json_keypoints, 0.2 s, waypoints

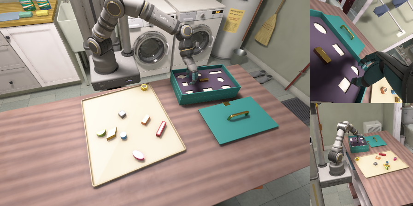R 394 395 969, 4 0 -100, 100 0 4, 39, tips 13 14 104, 20 65 106, 5 65 105. Base. Camera 901 40 1478, -61 21 -76, 30 95 2
{"arm": {"points": [389.5, 395.3, 1089.0, 364.6, 395.1, 968.0, 423.1, 395.3, 970.2], "thumb": [12.6, 13.7, 104.5], "index": [20.5, 64.5, 105.8], "middle": [5.2, 65.2, 105.3]}, "base": [0.0, 0.0, 0.000]}

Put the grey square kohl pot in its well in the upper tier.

{"arm": {"points": [399.1, 328.0, 1087.5, 372.7, 325.4, 966.8, 431.5, 330.2, 968.3], "thumb": [12.7, 13.4, 104.5], "index": [20.4, 64.6, 105.8], "middle": [5.0, 65.6, 105.3]}, "base": [0.0, 0.1, 0.000]}
